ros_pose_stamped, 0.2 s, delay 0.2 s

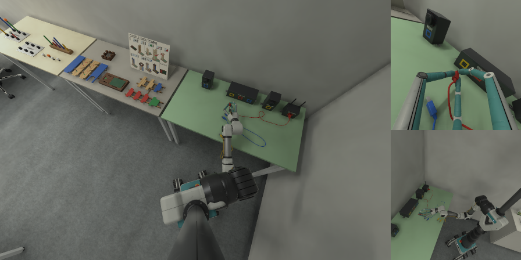R 617 -487 70, 90 -26 -35, -28 -96 -2, 11, tips 0 -8 198, 13 8 200, -7 11 199. Base. Camera 45 -24 1099, 38 -11 -92, -28 -96 0
pose: {position: {x: 0.6169, y: -0.4871, z: 0.0699}, orientation: {x: 0.814, y: -0.123, z: 0.563, w: 0.073}}
gripper: {position: 0.0113}
thumb: {thumb_x: 0.0000, thumb_y: -0.0083, thumb_z: 0.1980}
index: {index_x: 0.0130, index_y: 0.0075, index_z: 0.1998}
middle: {middle_x: -0.0065, middle_y: 0.0110, middle_z: 0.1992}
base: {forward: 0.0000, left: 0.0000, turn_left: 0.000}

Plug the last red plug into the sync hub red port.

pose: {position: {x: 0.6315, y: -0.4749, z: 0.0419}, orientation: {x: 0.839, y: 0.013, z: 0.518, w: 0.168}}
gripper: {position: 0.0000}
thumb: {thumb_x: 0.0000, thumb_y: -0.0027, thumb_z: 0.1962}
middle: {middle_x: -0.0022, middle_y: 0.0019, middle_z: 0.1968}
base: {forward: 0.0001, left: 0.0000, turn_left: 0.000}
